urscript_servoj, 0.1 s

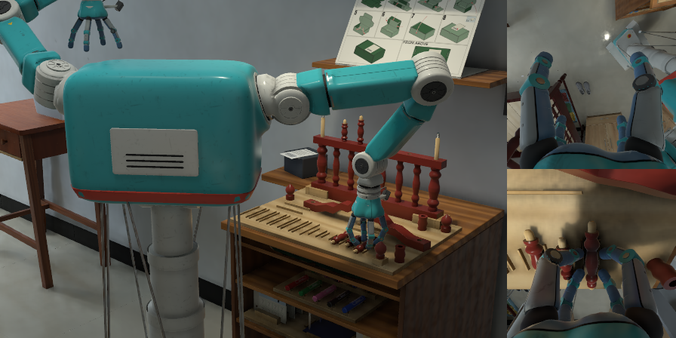R joints 15 103 -73 130 54 -38 -138, 168 -477 32, -1 0 -100, -99 -17 1, 34, tips 0 -24 123, 24 0 123, 0 24 123, -24 0 123. L joints 105 70 -65 87 -67 115 -44, 439 312 505, 0 0 -100, 0 -100 0, 126, tips 0 73 123, 73 0 123, 0 -73 123, -73 0 123. Torso joints 498. Base. Camera -1501 -368 746, 95 11 -30, 11 -99 -1
servoj([0.2539, 1.7976, -1.2714, 2.2688, 0.9491, -0.6697, -2.4159]) # right
rq_move(185) # right
set_thumb([0.000, -0.024, 0.123]) # right
set_index([0.024, 0.000, 0.123]) # right
set_middle([0.000, 0.024, 0.123]) # right
set_ring([-0.024, 0.000, 0.123]) # right
servoj([1.8240, 1.2284, -1.1315, 1.5227, -1.1684, 2.0011, -0.7609]) # left
rq_move(0) # left
set_thumb([0.000, 0.073, 0.123]) # left
set_index([0.073, 0.000, 0.123]) # left
set_middle([0.000, -0.073, 0.123]) # left
set_ring([-0.073, 0.000, 0.123]) # left
set_torso([0.498])
set_base([0.000, 0.000, 0.0000])

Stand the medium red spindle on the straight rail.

servoj([0.2490, 1.7864, -1.2738, 2.2588, 0.9372, -0.6677, -2.4112]) # right
set_thumb([0.000, -0.023, 0.123]) # right
set_index([0.022, 0.000, 0.123]) # right
set_middle([0.000, 0.022, 0.123]) # right
set_ring([-0.023, 0.000, 0.123]) # right
servoj([1.8246, 1.2269, -1.1317, 1.5219, -1.1686, 2.0016, -0.7602]) # left
set_base([0.000, 0.000, -0.0005])
